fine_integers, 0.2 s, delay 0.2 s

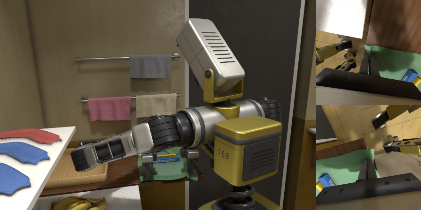R 279 -25 27, 0 1 -100, -96 30 0, 2. L 339 167 26, 0 0 -100, 95 -30 1, 4. Base. Camera -528 501 571, 89 -41 -23, -42 -91 -3
27930,-2482,2658,-18623,25256,77,219,33869,16696,2645,25285,18572,47,444,0,0,0

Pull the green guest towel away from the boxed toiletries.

25003,-1707,2478,-18623,25268,61,0,30941,17569,2466,25317,18597,-79,665,6,-1,0
